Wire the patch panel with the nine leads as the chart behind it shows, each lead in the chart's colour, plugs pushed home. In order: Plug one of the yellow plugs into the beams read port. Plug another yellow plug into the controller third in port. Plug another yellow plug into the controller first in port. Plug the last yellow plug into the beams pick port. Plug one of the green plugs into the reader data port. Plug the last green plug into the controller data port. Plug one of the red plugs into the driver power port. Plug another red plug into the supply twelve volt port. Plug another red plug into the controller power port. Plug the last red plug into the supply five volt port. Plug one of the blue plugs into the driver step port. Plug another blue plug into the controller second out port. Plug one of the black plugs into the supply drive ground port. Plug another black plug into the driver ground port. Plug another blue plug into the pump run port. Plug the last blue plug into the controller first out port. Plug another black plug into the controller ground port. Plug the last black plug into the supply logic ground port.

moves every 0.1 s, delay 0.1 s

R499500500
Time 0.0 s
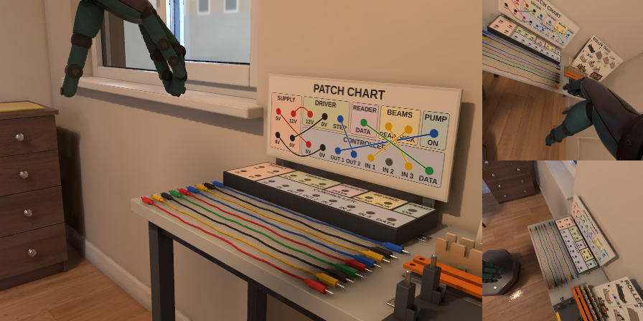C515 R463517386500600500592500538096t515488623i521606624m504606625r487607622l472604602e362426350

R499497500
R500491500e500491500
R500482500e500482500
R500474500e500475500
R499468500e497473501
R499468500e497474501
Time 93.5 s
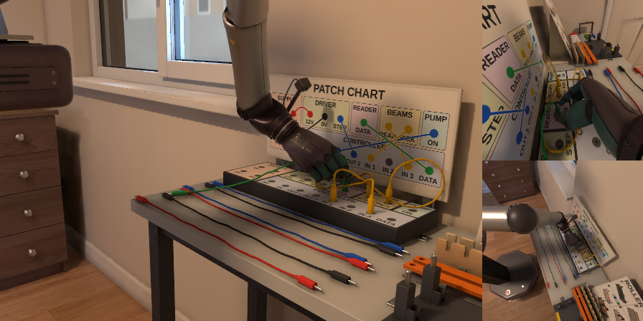C515 R550569479564574523536498407006t516533624i516562625m507545564r489543556l478542551e495470433

R472459493501488497500m499499507r500498507l501498505
R471464494502483495500m499500504l500499503
R473473496502479494500r500500503
R474481498502478494500m500500502r500500502l500500502
R476487500501478494500r500500502
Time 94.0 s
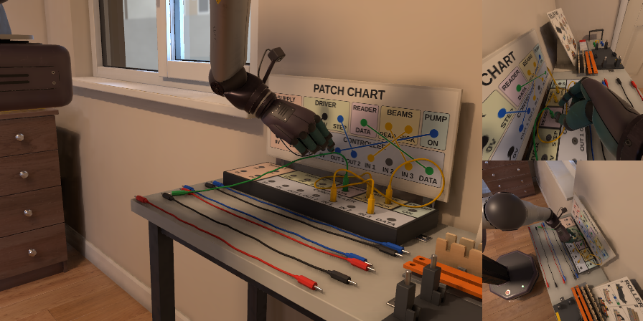C515 R538552477561569539556497417006t516532624i516562626m506544570r490541563l478539556e493451423

R477491500501478494500m500500502
R477494502501478494500m500500502r500500502l501500502
R477497503500478494500m500500502e500497488
R478499504500478494500m500500502e501500490
R478501504499478494500
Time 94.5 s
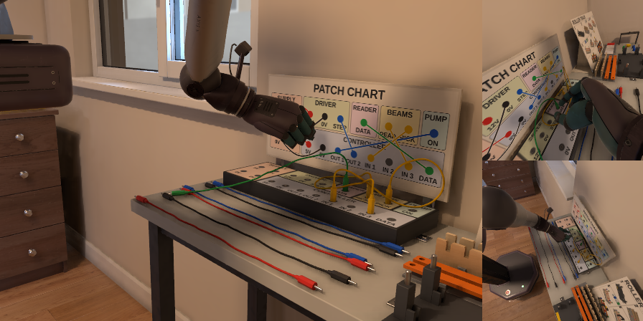C515 R528549478551564557578493438005t516532624i516562626m506544573r490541566l479539559e492447419

R478502504499478494500r500499500
R478504505499478495500
R478505505498478495500
R478506506497478495500
R478507506497478495500
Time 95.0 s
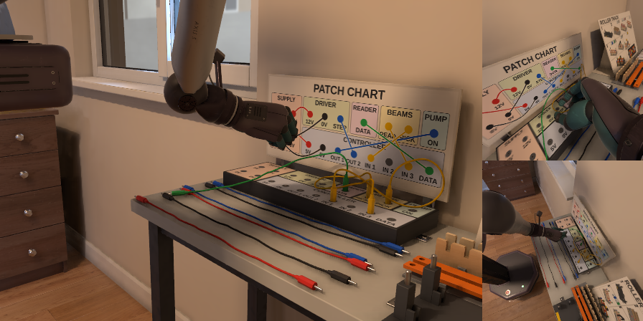C515 R518550481535561571593484468005t516532624i516562626m506544574r490540566l479539559e492448417

R478508507497478495500
R478509507496478496500
R478509507496478496500
R478509507495478496500
R478509507495477497500
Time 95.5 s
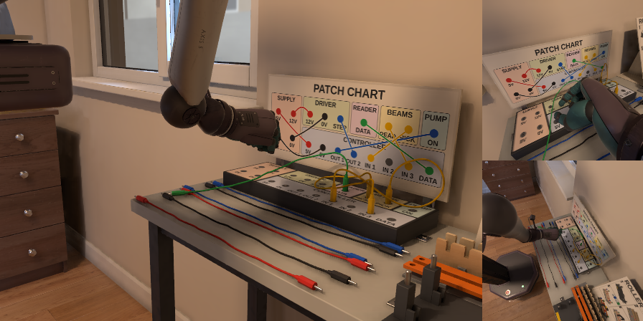C515 R507554485512564576597476505005t516532624i516562626m506544574r490540566l479539559e493449417

R479509508495477497500
R480509507495478497500
R480510507494478498500
R480510507494478498500
R481510507494478498500
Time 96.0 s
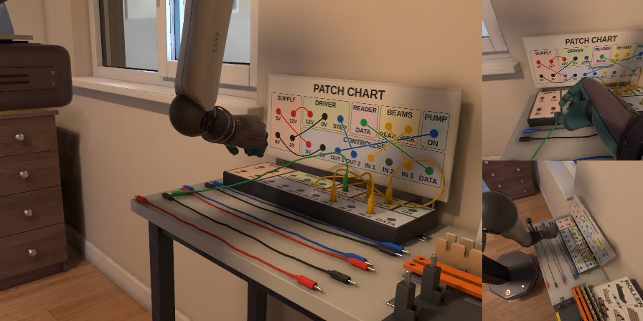C515 R497559488489570570588474540005t516532624i516562626m506544574r490540566l479539559e492448420

R481509507494478499500
R482509507494478499500
R482509507494478500500
R482509507494478500500
R483509506494478500500
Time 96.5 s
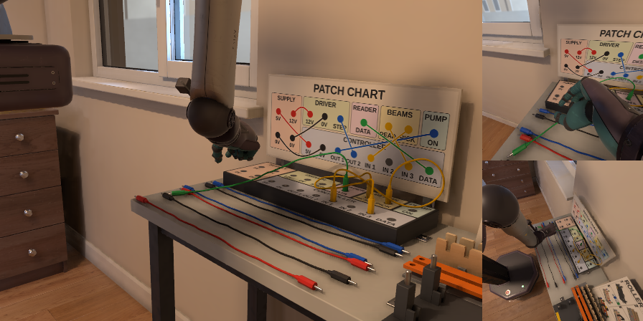C515 R489563491471576558571477566005t516532624i516562626m506544574r490540566l479539559e492447423

R483508506494478500500
R484508506494478500500
R484508506494478501500
R484509506494478501500
R484509506494478502500
